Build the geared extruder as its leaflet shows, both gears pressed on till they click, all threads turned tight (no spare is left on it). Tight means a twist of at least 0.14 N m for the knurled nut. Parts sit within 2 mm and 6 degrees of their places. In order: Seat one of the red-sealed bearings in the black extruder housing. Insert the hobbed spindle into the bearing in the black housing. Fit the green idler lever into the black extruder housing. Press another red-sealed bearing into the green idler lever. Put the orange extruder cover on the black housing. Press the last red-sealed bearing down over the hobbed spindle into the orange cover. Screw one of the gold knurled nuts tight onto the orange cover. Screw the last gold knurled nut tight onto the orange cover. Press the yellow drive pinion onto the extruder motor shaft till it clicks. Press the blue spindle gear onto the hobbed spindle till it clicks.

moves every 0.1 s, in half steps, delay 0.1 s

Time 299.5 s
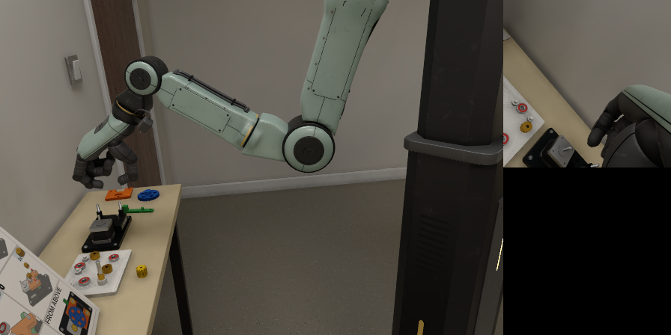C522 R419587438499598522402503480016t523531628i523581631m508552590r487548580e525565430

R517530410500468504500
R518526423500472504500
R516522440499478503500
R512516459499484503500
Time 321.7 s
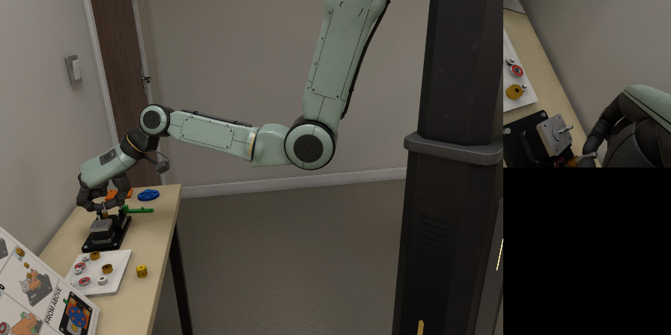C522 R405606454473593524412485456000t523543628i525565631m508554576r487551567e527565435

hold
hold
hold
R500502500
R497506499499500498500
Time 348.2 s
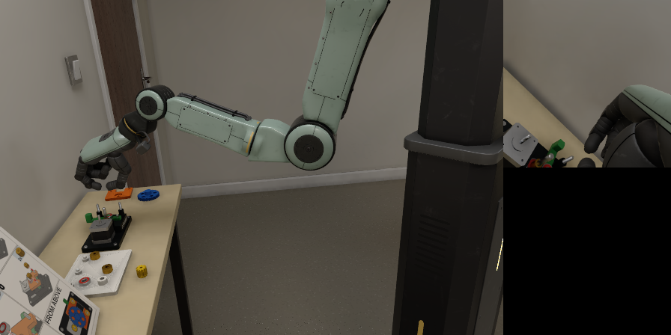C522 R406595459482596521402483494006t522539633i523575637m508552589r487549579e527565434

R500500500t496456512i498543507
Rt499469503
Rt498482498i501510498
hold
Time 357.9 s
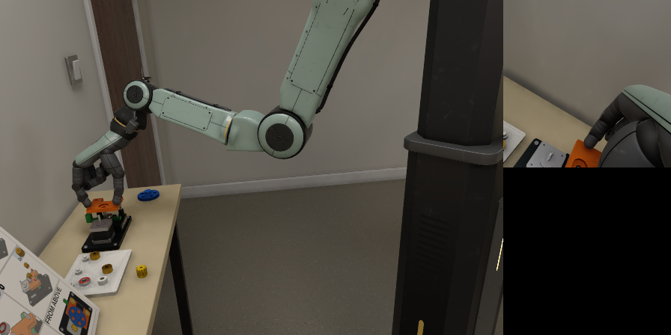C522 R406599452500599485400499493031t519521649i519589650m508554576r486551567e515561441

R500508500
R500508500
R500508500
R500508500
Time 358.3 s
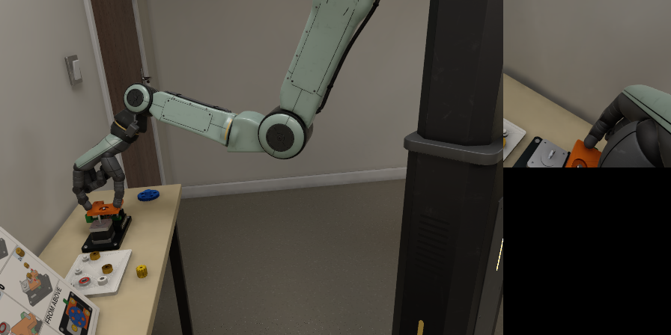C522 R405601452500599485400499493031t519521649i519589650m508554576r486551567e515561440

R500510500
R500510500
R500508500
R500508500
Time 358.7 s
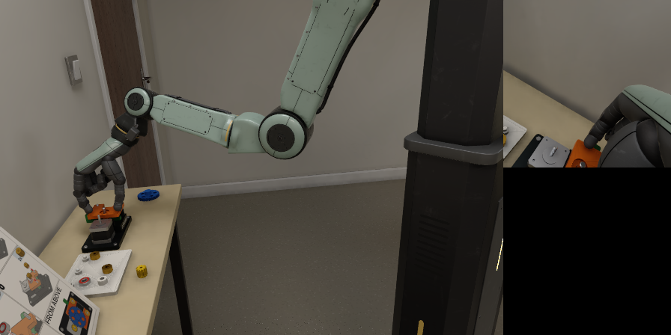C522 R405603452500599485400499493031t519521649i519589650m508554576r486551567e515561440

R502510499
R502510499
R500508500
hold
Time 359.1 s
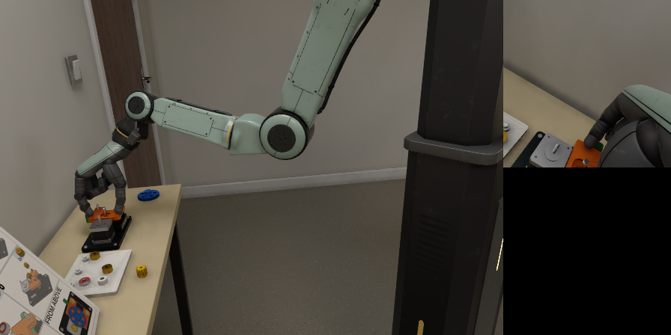C522 R405605452500599485400499493031t519521649i519589650m508554576r486551567e516561440

hold
R500502500r500501500
R500498500t500508499i501493499m500499503r500500503
Rt500499500i501503500m500498509r501499506
R500498500t500493500i500509500m500500509r501496509
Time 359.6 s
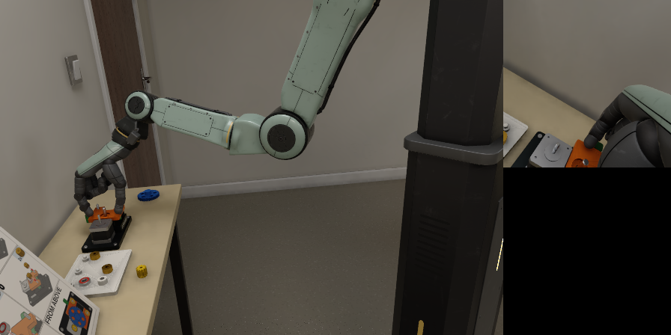C522 R405605452500599485400499493031t519521649i520589650m508553580r486551570e516561440

R500496500t500491500i500511500m500500507r500497508
Rt500493500m500500506r500499506
R500496500i500502500
hold
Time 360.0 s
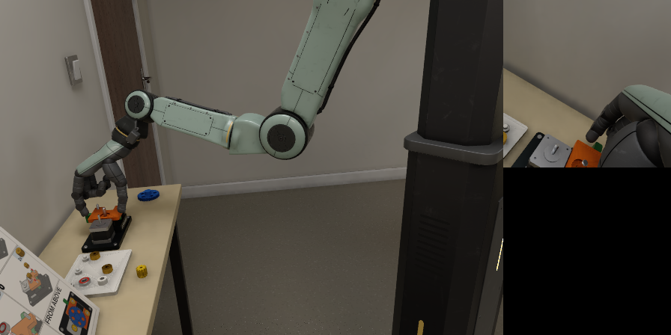C522 R405604452500599485400499493044t519513649i519599650m508553589r487548579e516561440

R500496500r500500501
R500494500
hold
hold
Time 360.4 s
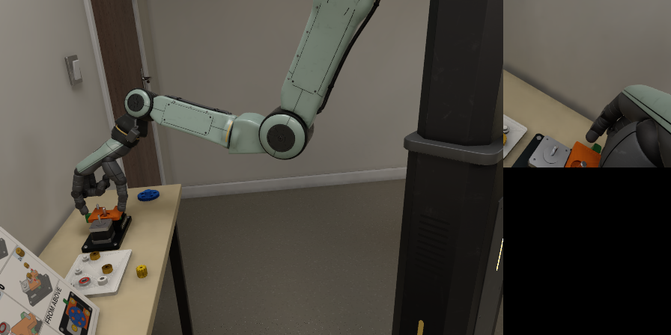C522 R405603452500599485400499493044t520513649i519599650m508553590r487548580e515561440

hold
R502480499503502501500
R502462499504502505500
R504464499506502510500
R504474499508502516500
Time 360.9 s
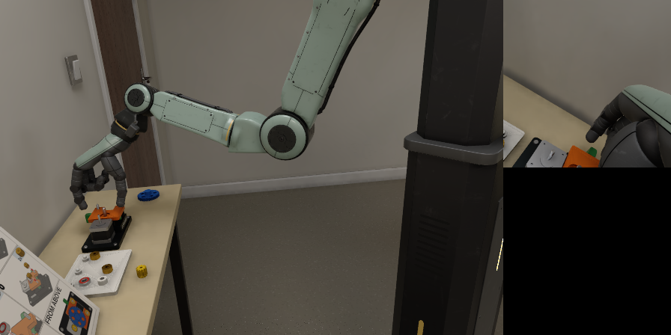C522 R405598452497599487400496494044t520513649i519599650m508553590r487548580e518562439

R502480499506502515500
R502486499504500511500
hold
hold
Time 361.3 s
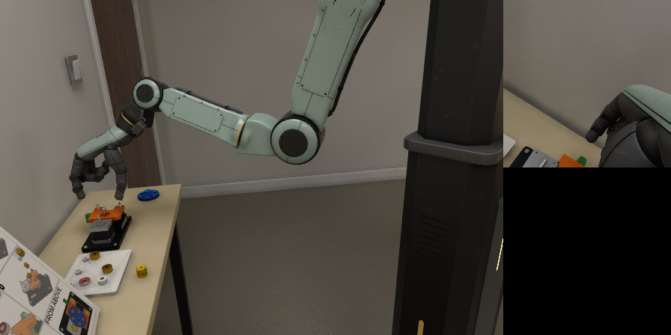C522 R406594452487599492401486494044t520513649i519599650m508553590r487548580e522563438

hold
hold
R502500499
Rt500498500i500504500
Rt500490501i500513500
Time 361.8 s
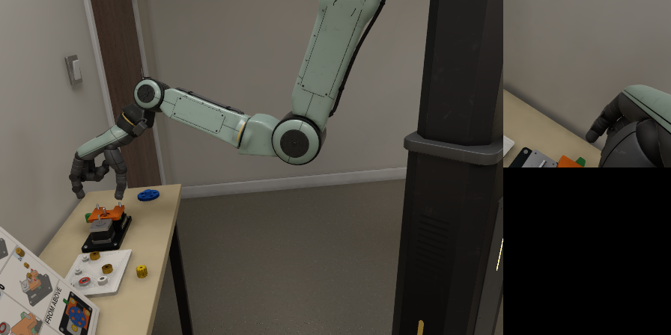C522 R406594452487599491401486494044t520512649i519599650m508553590r487548580e522563438

Rt500481500i500520499
Rt500479499i500520498
Rt500485498
hold
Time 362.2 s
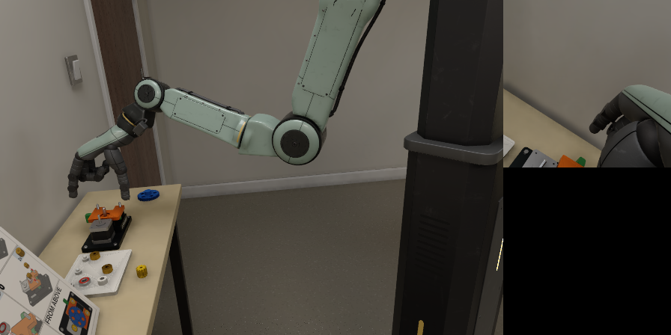C522 R406594452487599491401486494073t519494649i519620650m508553590r487548580e522563438

hold
hold
R503506480500506506500t500501501i500498501
R507512461501512515500t500505501i500495501
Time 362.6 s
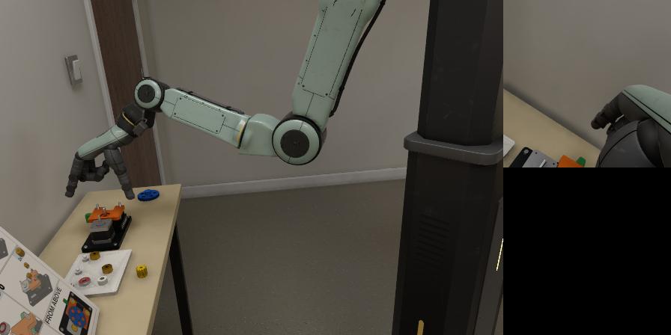C522 R406595451485599491401485496082t519487647i519624649m508553590r487548580e524564436

R508514454502514516500t500509501i500492501
R509514451502512516500t500511501i500491501
R509516450502512516500t500509500i500491500
R509518450502514516500t500506500i500491500
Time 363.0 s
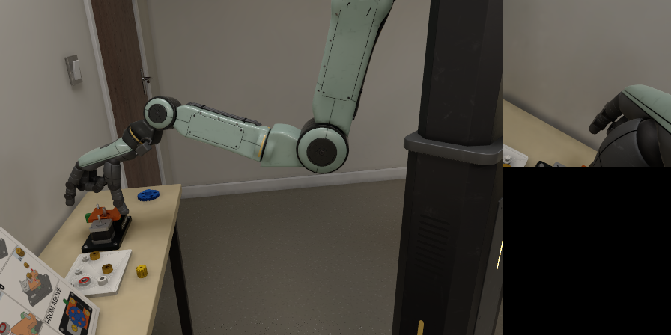C522 R407598441474596495404474504068t519497649i519614650m508553590r487548580e533566432

R507518446503516514500t500504498i500490500
R508518441505516509500t500503499i500490496
R507518440504516500500t500506500i500489490
R506518442506516493500t500508499i501491485
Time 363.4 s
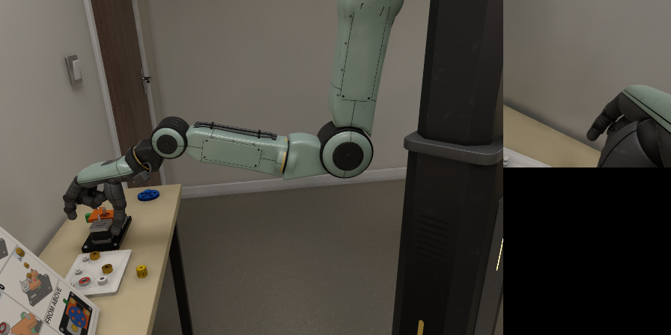C522 R409602428466594502407466516051t519505649i520597645m508553590r487548580e542568428

R503516452507514491500t500509494i502492485
R500512460506514487500t501511487i502492491
R499510464504512483500t502511482i502491496
R500506468506510483500t502510486i501497499
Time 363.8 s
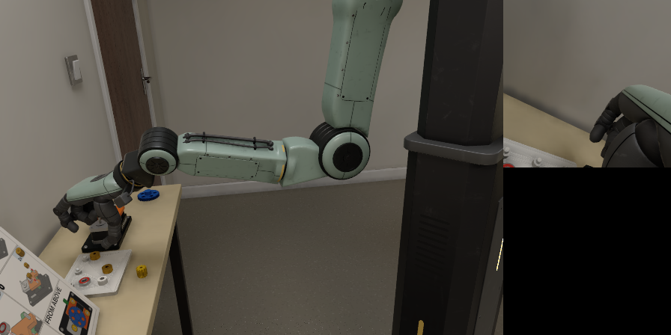C522 R409605419474596509407473524033t521518639i522587631m508553590r487548580e539567426

R499508470506510483500t501509493i500497500
R499508470506510483500t500507499i499500500
R499508470505510481500t499498503i500497500m500500499r500500499
R499508470505510481500t500495499i500499500m499500500r500501500
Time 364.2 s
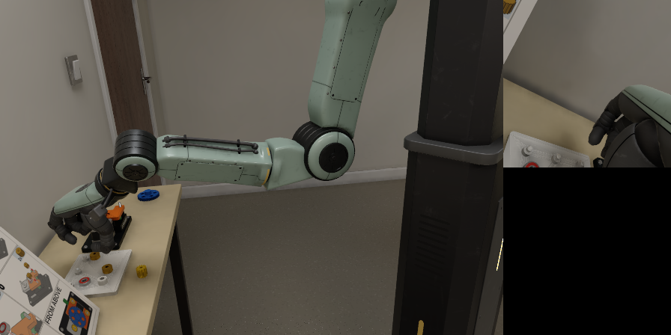C522 R410607412490598516406485532021t522528630i523583630m508553589r487548580e528565421

R499508470506510483500t500499498i500498500r500500501
R499510470504510483500t501505498m500500501r500500501
R499512470504510483500
R500518472504510483500t500504500
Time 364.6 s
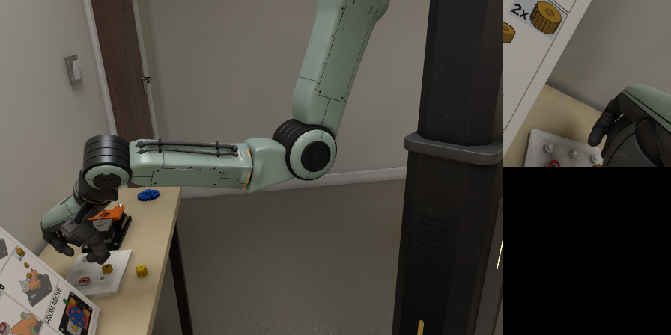C522 R411609406503598520408495538020t522528629i523582630m508553590r487548580e521563417

R499530481504508488500t500500499i500498500m500500499r500500499
R499538492t501503499i501495499m500500497r500500497
R501524497t500501500i500500501m500499500r500500499
R503506501t500501500i500499499m500500501
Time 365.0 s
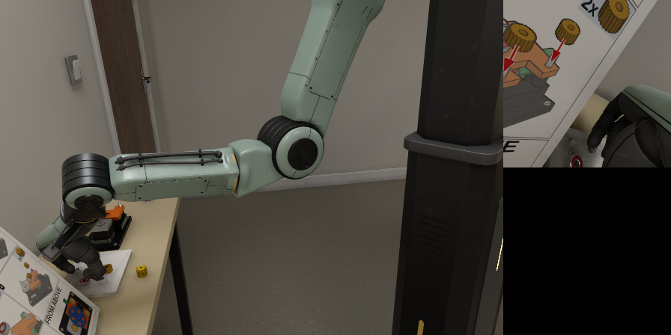C522 R411616403511597523409500542015t523531628i523578630m508553588r487548578e514560413

R501500502t500500501i500503500r500500502
Rr500500501
R500502500
R499514498
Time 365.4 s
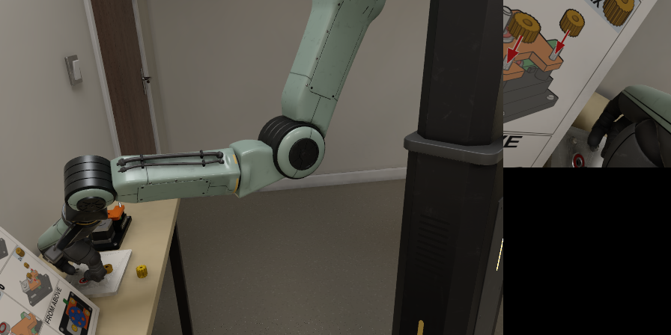C522 R411616403510597522409500542016t523531629i523581630m508552589r487548580e515560413

R499526498
R500518500
hold
hold
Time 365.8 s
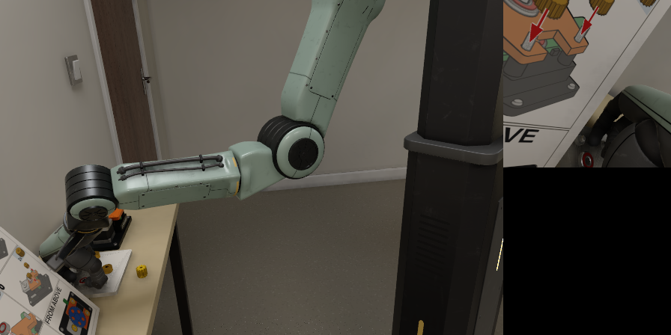C522 R411620403510597522409500542016t523532629i523581630m508552589r487548580e514560413

R500500500t500502500i500499501
Rt500505500i500495501
Ri500495500
Ri501494500
Ri501494500
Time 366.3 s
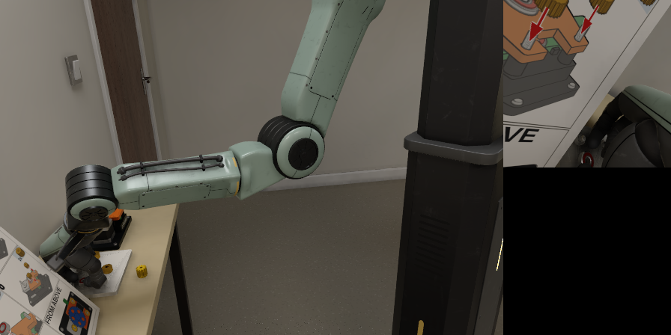C522 R411620403510597522409500542010t523536629i523577631m508552589r487548580e514560413

Rt500501500i501495500
Rt499502500i500494500
Rt500503500i500497500
Rt500503498i500496498m500500499r500500499
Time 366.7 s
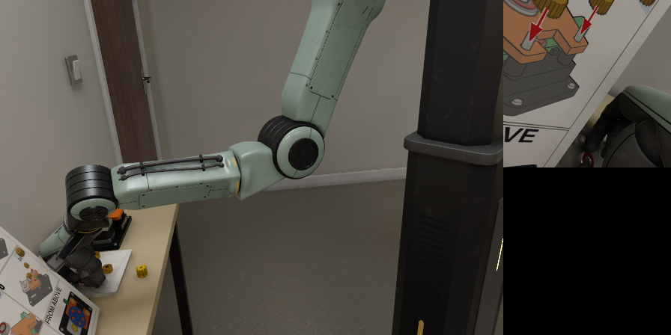C522 R411620403510597522409500542006t522537630i524571632m508552589r487548580e514560413

Rt502508495i502492494m500500496r500500496
Rt502512493i503488492
Rm500500496r500500496
Rt502514494i502487494m500500496r500500497
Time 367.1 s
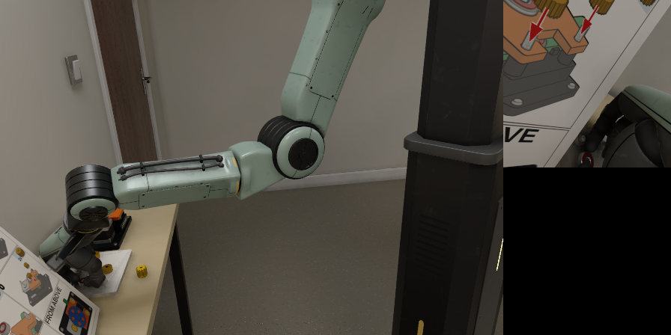C522 R411620403510597522409500542006t522536629i525571631m508553586r487548576e514560413

Rm500500496r500500497
Rm500500496r500501497
hold
R501496502t502514493m500500496r500501497
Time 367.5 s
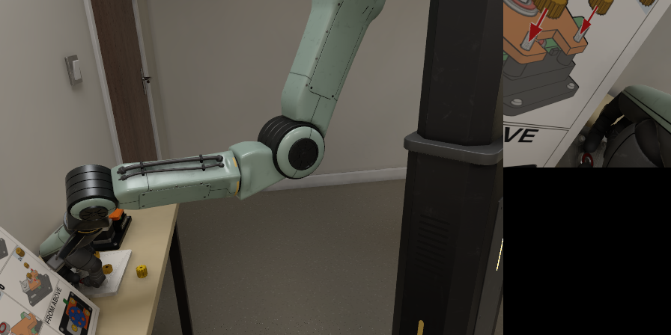C522 R411620403510597522409500542006t522536629i525571631m508553581r487549572e514560413

R498476507500498500500
R498456518500494500500m500501497r500501497
R496454546500484500500
R494462575500474500500
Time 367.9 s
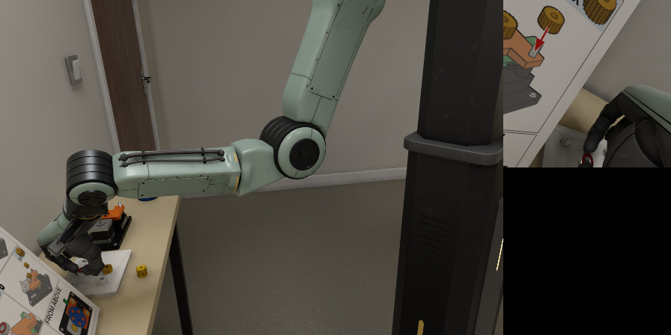C522 R410612408509597523407500536007t522536629i525571631m508554576r487551568e517561416

R493466588500470500500r500501499
R492468591500468500500
R492470591500468500500
R494470590500470500500
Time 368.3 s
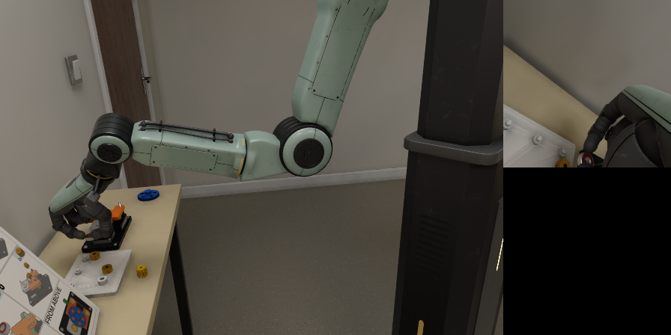C522 R409606425504597524401500515007t522536629i525571631m508554576r487551567e520563422

R494470590503470501500
R491470589503470501500
R492478580500472500500
R494490569500478500500
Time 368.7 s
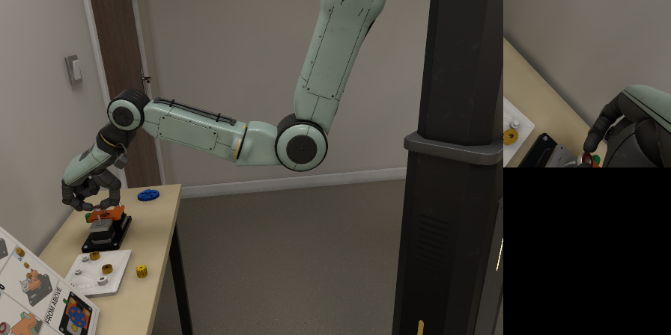C522 R406599447497597524401500489007t522536629i525571631m508554576r487551567e520563431

R499514541502488499500
R499530513502496499500
R500522500
hold
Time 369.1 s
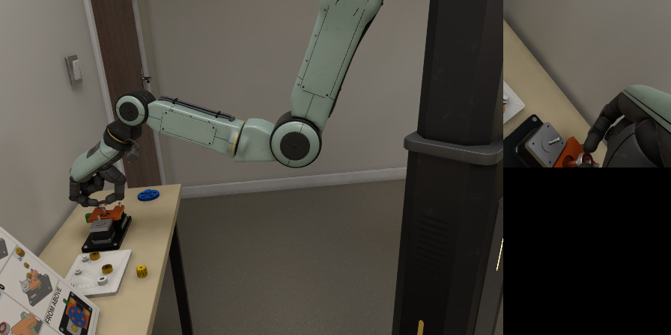C522 R406603453496597525401500484007t522536629i525571631m508554576r487551567e520563433

hold
hold
R500502500
R497504499502498499500
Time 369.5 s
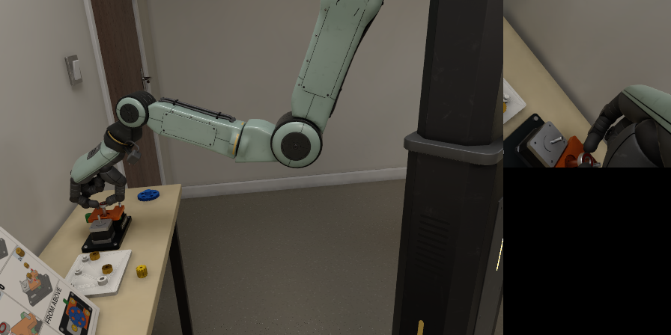C522 R406603453496597525401500484007t522536629i525571631m508554576r487551567e520563433

R497506499504498499500
R497508499
R500510500
R500510500
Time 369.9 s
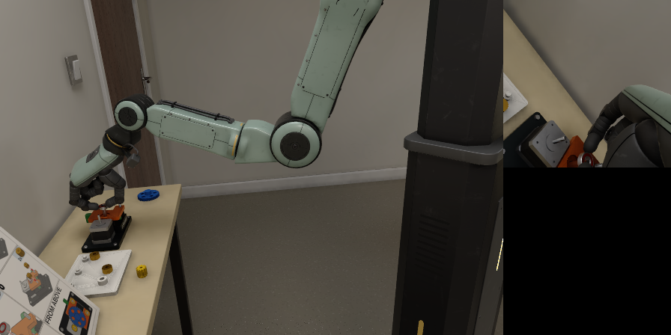C522 R405604453496596526401501483007t522536629i525571631m508554576r487551567e520563433

R502510499
hold
R500500500
hold
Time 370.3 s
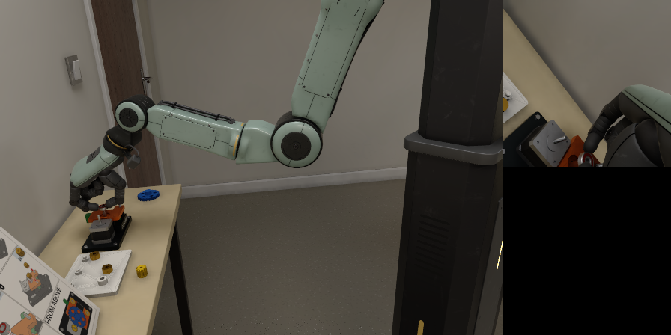C522 R405605452496596526401501483007t522536629i525571631m508554576r487551567e520563433

Rt503514493
hold
hold
hold
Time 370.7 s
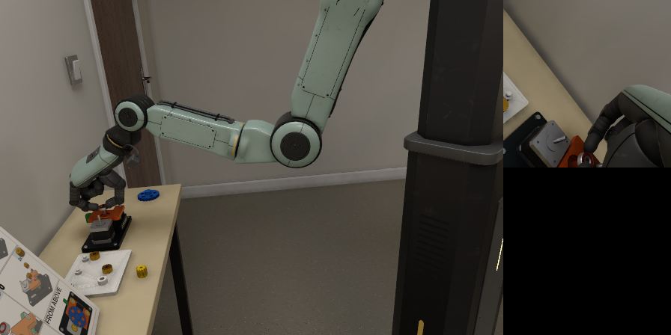C522 R405605453496596526401501483007t522536629i525571631m508554576r487551567e520563433

Rt503519490i502483490
Rt504521489i503481489
Rt504522489i501480488
Rt504520490i499481488
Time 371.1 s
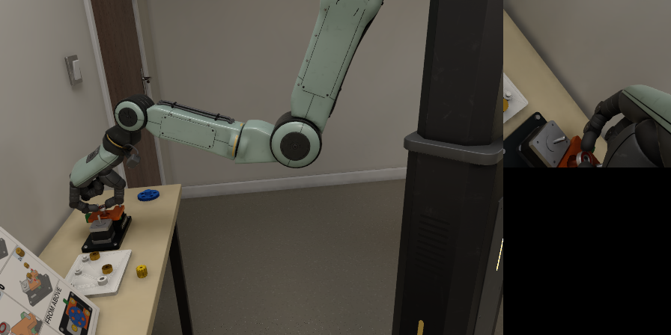C522 R405605452496596526401501483006t522537629i527571632m508554576r487551567e520563433

R500502500t503516493i502485491m500501499
Rt502517492i503484491
R500504500t503518491i504483490
R500508500t503520490i504481489
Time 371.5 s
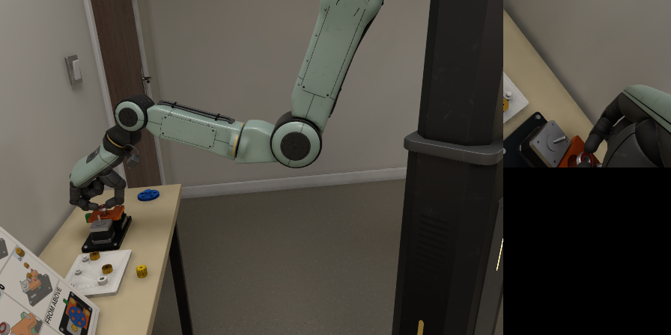C522 R405604453496596526401501483007t523537629i526571632m508555575r487551567e520563433

R500512500t503522489i502479487
R500514500i498480486
R500516500i502479486
R501520502i504480487
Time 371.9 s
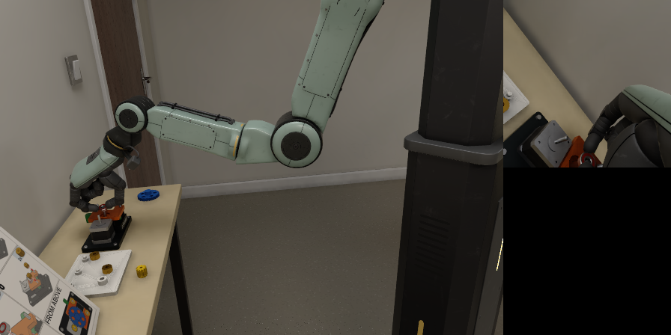C522 R405605452496596526401500483007t521537629i525571632m508555575r487551567e520563433

R501522502
hold
hold
hold
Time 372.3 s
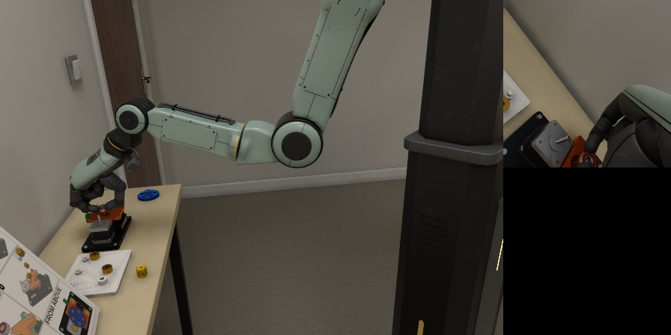C522 R405606452496596526401500483007t524537629i524571632m508555575r487551567e520563433

Ri504484491
Rt499512494i502489495
Rt499512495i502490496m500499501
R498500507t498506497i501496498m500500502r500499503
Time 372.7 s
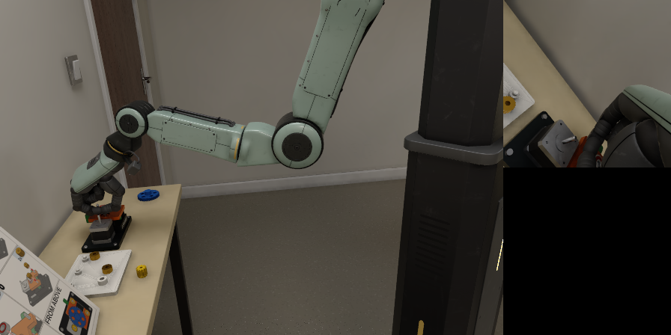C522 R405608451496596526402501483000t526547626i526561626m508555575r487551567e520563433

R499498509t497496501i499507502m500498508r500497508
R499498509t497491503i498514504m500497510r500498507
Rt496489503i497514504m500499510r500499507
Rt496490503r500500506
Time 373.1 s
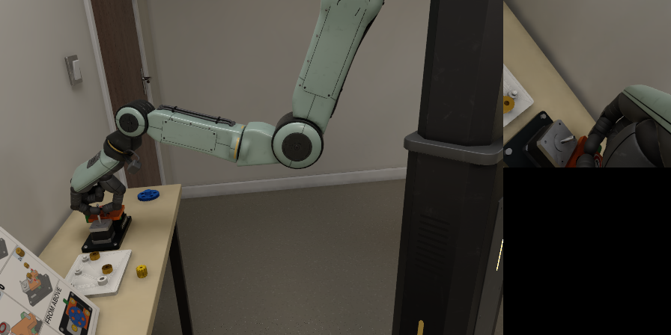C522 R405607452496596527401501483000t525542628i525571630m508551585r487549575e520563433

R499500503t497494501m500500503
R500498500t499499500m500500502r500500502
R499494498t500502500
R500488500t501503500i500499500
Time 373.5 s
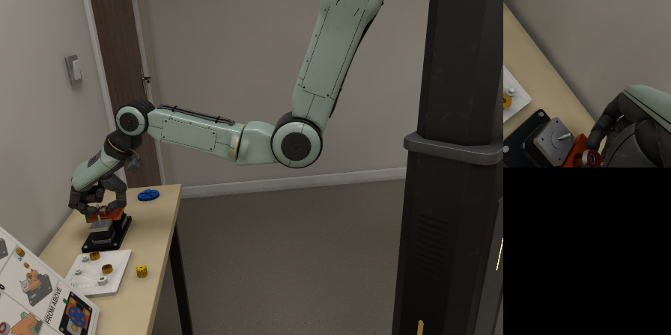C522 R405607453496596526401501483010t521535629i523576631m508552589r487549580e520563433

R500484500
R500490500
hold
hold
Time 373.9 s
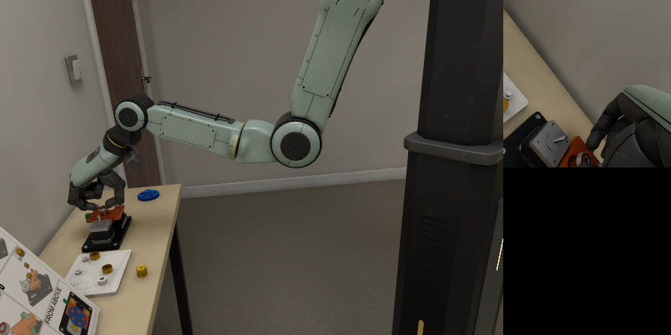C522 R405605453496596526401501483008t522537629i523576631m508552590r487549580e520563433

R500494500
R500488500
hold
R500498500
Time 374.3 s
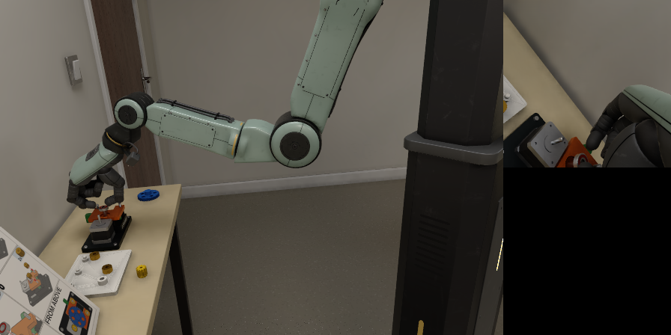C522 R405603452496596526401501483008t522537629i523575631m508552590r487549580e519563433

hold
hold
R502500506498500505500t500502500i500496500
R505500509497498508500t500503500i501495500
R506502510497498508500
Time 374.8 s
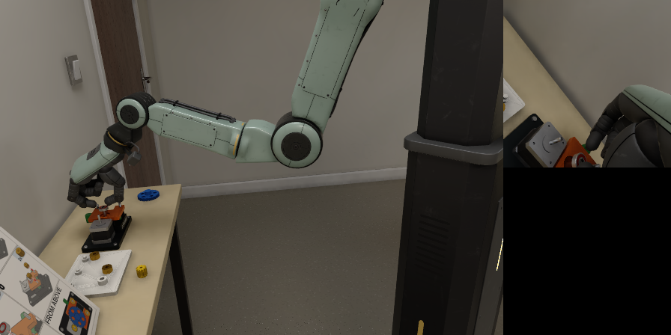C522 R405603453494597525402498483006t522538629i524573631m508552590r487549580e520563433

R504500509497498510500t500503500
Rt500499499i500499499
Rt500501498i500497498m500500498r500500498
Rt500502500i499500500m500501500r500499500
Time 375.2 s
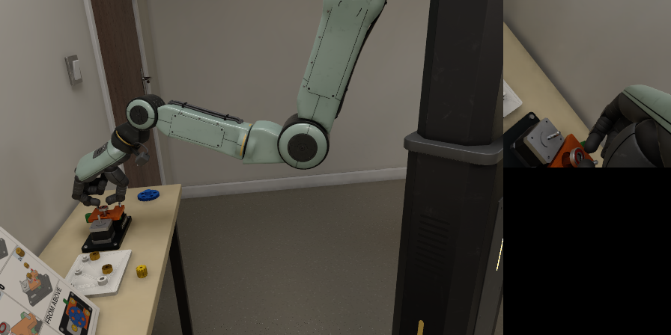C522 R406603454489597524402493481002t522540628i524570630m508552589r487549579e524564434

Rt500502500i500499500
Rt500503499i500497499m500500498r500500498
R503500501498500501500t500501500i500501500m500500501r500501500
Rm500500501
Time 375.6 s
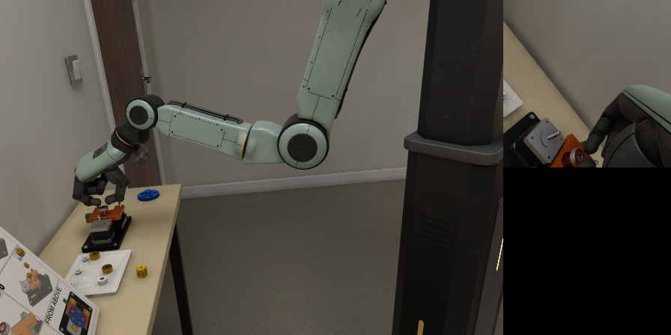C522 R406603454489597524402493481000t522543628i525568630m508552588r487548578e524564434

R500500500t500499501
hold
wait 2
R500506500
R500514500
